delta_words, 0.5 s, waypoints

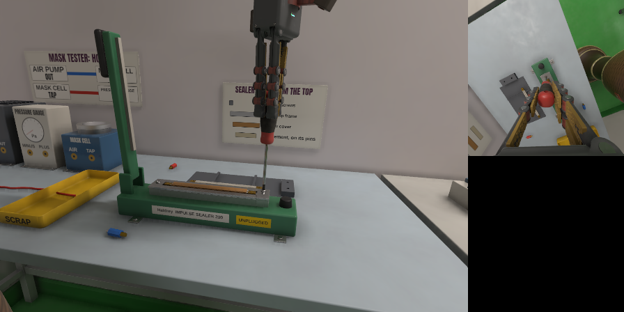R 72 43 484, -1 100 1, -56 0 -83, 31. Base. Camera 296, 1 29 96, 100 -3 0

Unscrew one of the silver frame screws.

R right 1 down 3 away 4 ccw 56 tipright 1 close 31 B500500500
